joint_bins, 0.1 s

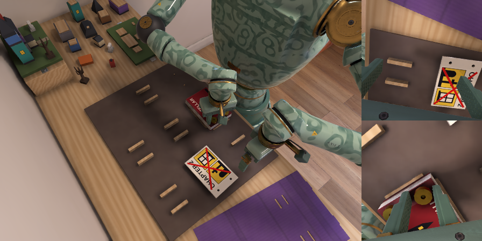R joints 74 -1 -96 99 99 -107 -109, 324 80 52, 0 0 -100, 90 -43 0, 32. L joints 46 62 -45 131 116 -127 7, 363 280 136, 0 -1 -100, 99 -11 0, 110. Torso joints 313. Base. Camera 717 342 823, -34 -38 -86, -74 67 0

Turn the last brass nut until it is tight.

128 128 128 128 128 128 128 36 128 128 128 128 128 128 128 255 128 128 128 128
